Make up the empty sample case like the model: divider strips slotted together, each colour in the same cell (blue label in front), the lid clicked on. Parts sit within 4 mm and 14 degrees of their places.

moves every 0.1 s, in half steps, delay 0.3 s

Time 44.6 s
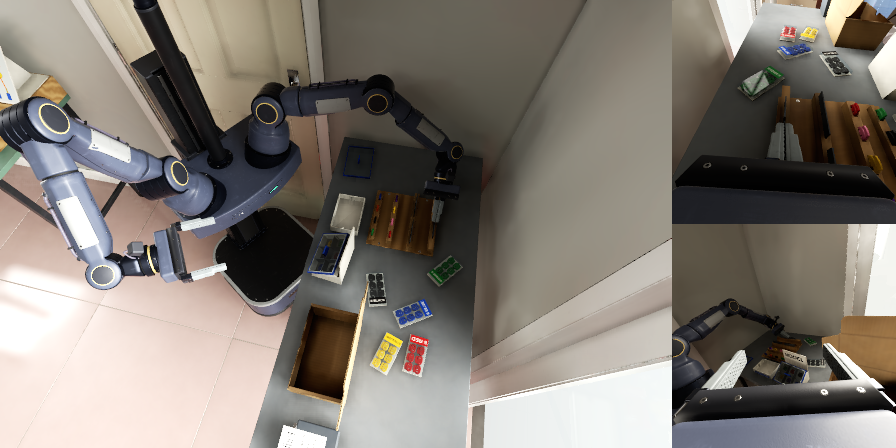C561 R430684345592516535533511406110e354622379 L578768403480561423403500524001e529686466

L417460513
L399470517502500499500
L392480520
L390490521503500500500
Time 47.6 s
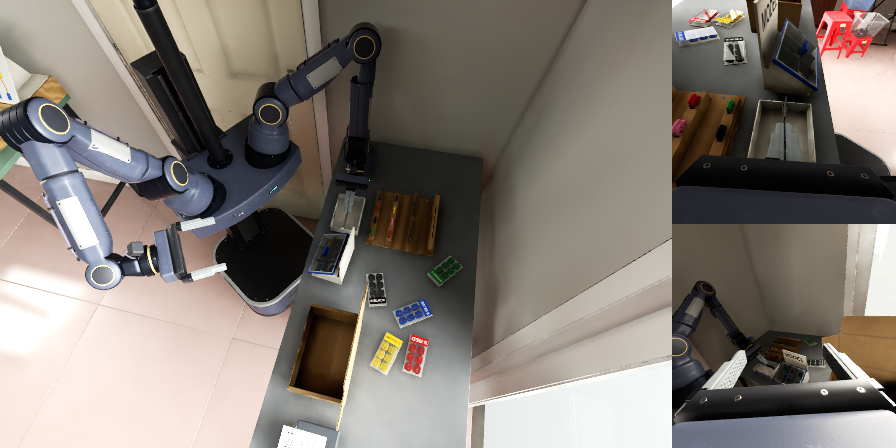C561 R430684345592516535533511406110e354622379 L504770417481565426403500524001e518658488

L500508503491500502500
L500508503491500502500
L500510503
L498508501
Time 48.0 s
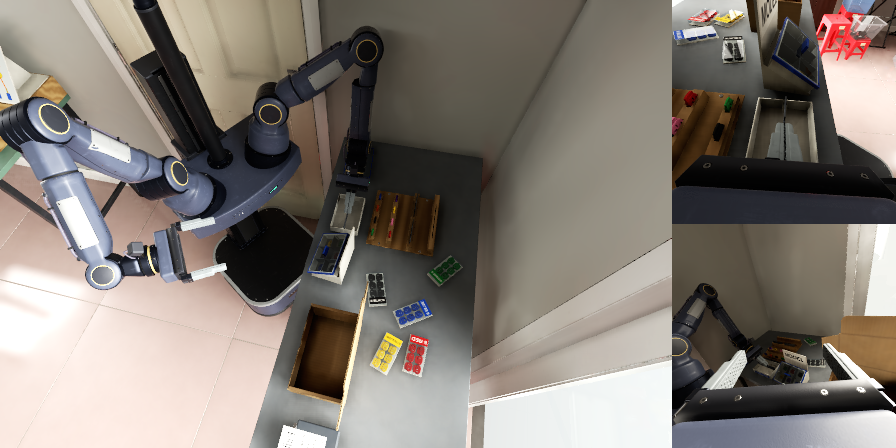C561 R430684345592516535533511406110e354622379 L504772417481562424403500524001e520661488

L498508501
L498508501
L498508501
L498506501
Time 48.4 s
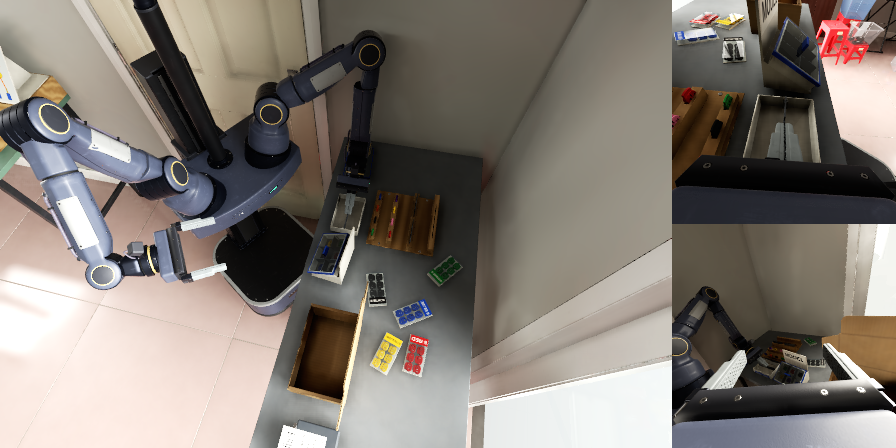C561 R430684345592516535533511406110e354622379 L504774417480560423403500525001e522665489

L498504501
L498502501
hold
hold
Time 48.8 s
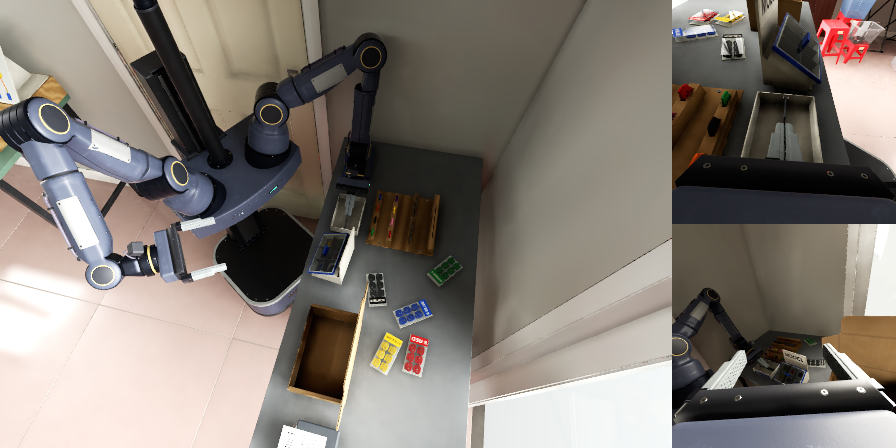C561 R430684345592516535533511406110e354622379 L504776417480560423403500525001e523667490

L498500501500500500513
hold
hold
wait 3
L498490501
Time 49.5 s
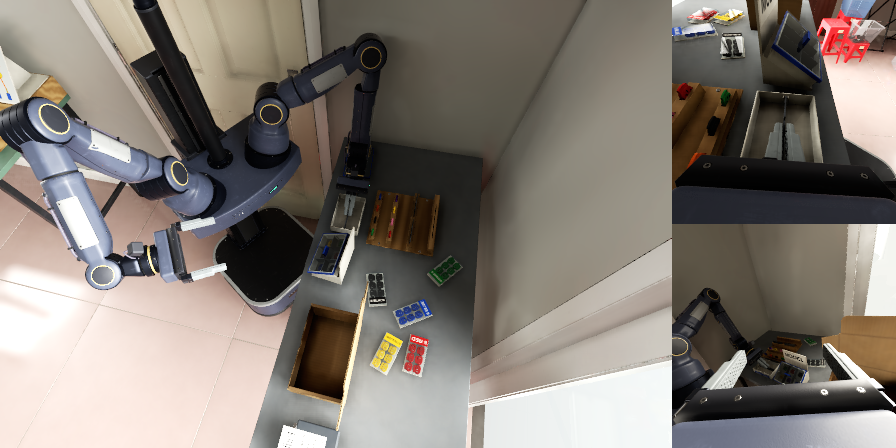C561 R430684345592516535533511406110e354622379 L504776417480561423403500525012e523668490

L498472501
L511458501502498499500
L534452504503498498500
L559454508505494494500
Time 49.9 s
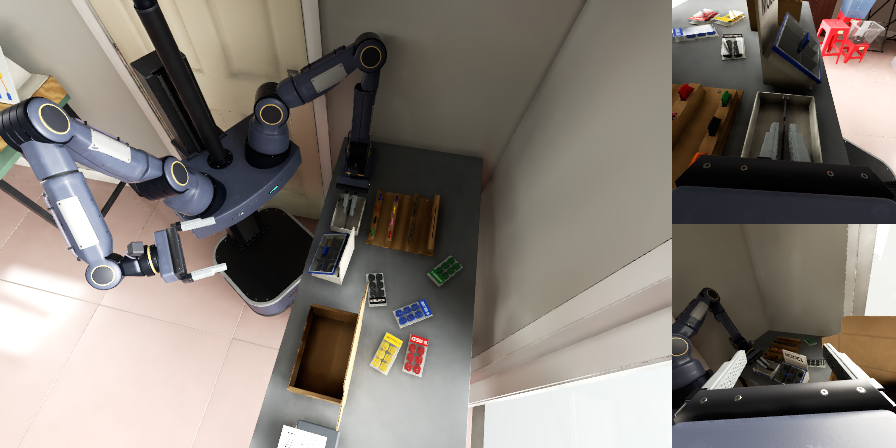C561 R430684345592516535533511406110e354622379 L504775417480560423403500524014e523667490

L581460511504490489500
L594466511503488488504
L601472513505486486500
L601476513510488487506
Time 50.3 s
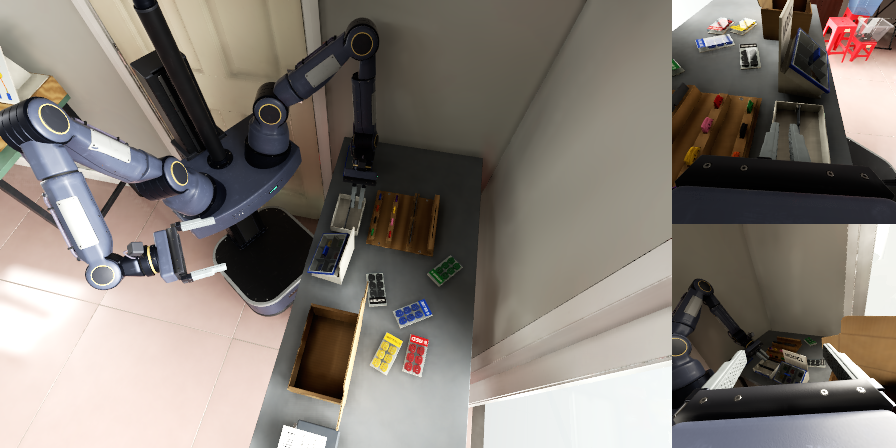C561 R430684345592516535533511406110e354622379 L514765418485563424402503521014e517656488

L597484514516494491500
L597490514519500495500
L596496517523506500500
L592504518526510505500
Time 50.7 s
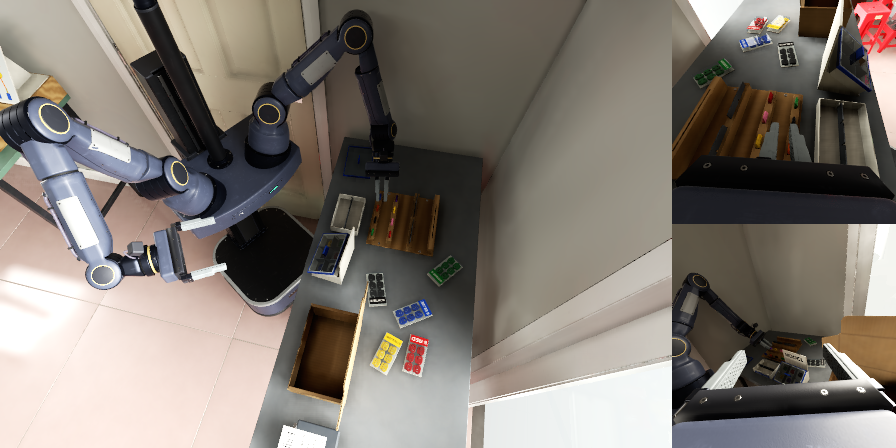C561 R430684345592516535533511406110e354622379 L536760421498568427401511513020e512649486

L582514518530510510500
L564520514526508508500
L543522510518506504500
L522516506510502503500
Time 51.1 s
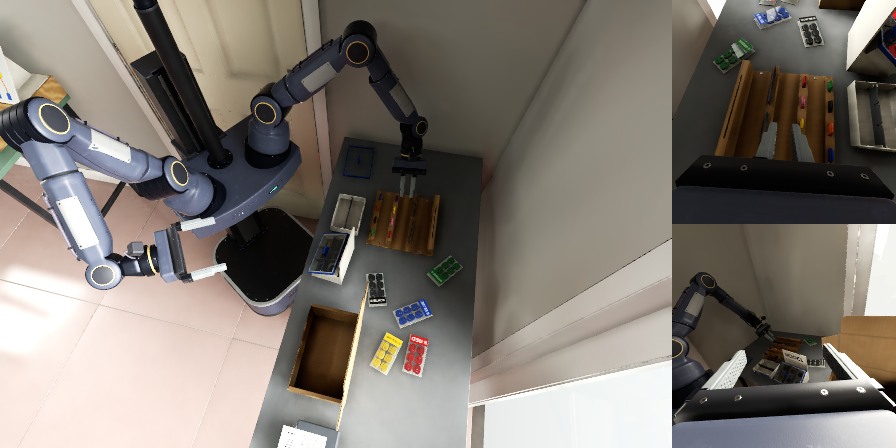C561 R430684345592516535533511406110e354622379 L557760424493580441402506520020e514650475

L508506501
L501500502
hold
hold
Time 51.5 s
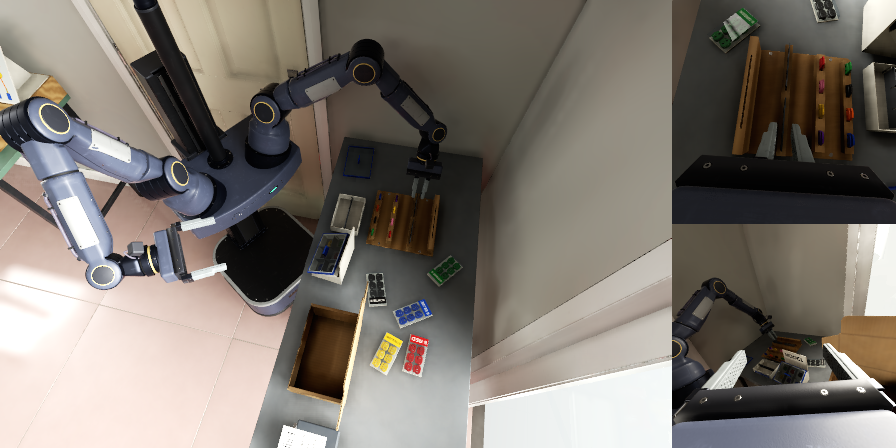C561 R430684345592516535533511406110e354622379 L566764426487587452403499524020e518658466

hold
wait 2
L498514501
L497530502499502498500
L497534502
